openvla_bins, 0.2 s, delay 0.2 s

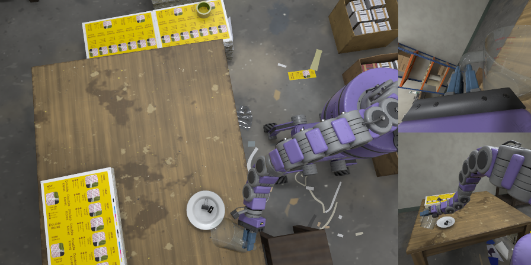R 190 442 1278, -13 99 7, -65 -14 75, 12. Base. Camera 1561, 0 -21 -98

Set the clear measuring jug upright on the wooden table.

137 136 135 135 102 118 0 128 128 128
